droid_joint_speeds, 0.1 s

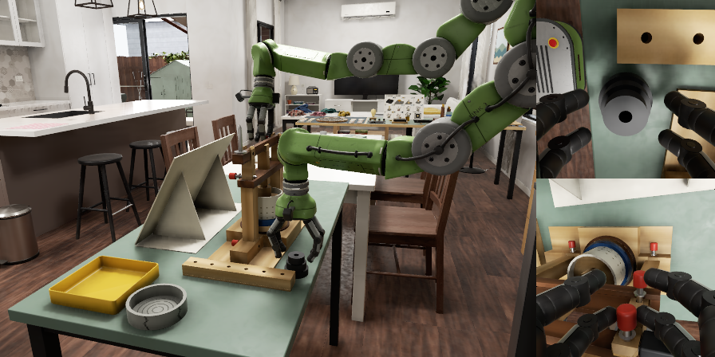R joints 6 38 40 23 150 127 -136, 664 -190 280, 1 26 -97, -3 -97 -26, 30, tips 18 -23 146, 18 23 147, -18 16 148, -18 -15 148. L joints -14 -6 38 59 144 111 -22, 475 100 56, -1 0 -100, 100 0 -1, 61, tips 19 39 146, 18 -38 146, -18 -38 147, -18 38 146. Torso joints 847. Base. Camera 259 948 479, 31 -91 -26, -95 -31 -2

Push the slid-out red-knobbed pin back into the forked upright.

[0.00, -0.01, 0.01, 0.00, 0.00, 0.01, 0.00, 0.73, 0.000, -0.011, 0.000, 0.000, 0.011, 0.000, 0.000, 0.012, 0.002, 0.000, -0.010, 0.002, 0.00, 0.14, -0.28, -0.14, 0.19, -0.40, 0.19, 0.56, 0.000, 0.000, 0.000, 0.000, 0.016, -0.003, 0.000, 0.011, -0.003, 0.000, -0.009, -0.003, 0.000, 0.000, 0.000, 0.00]
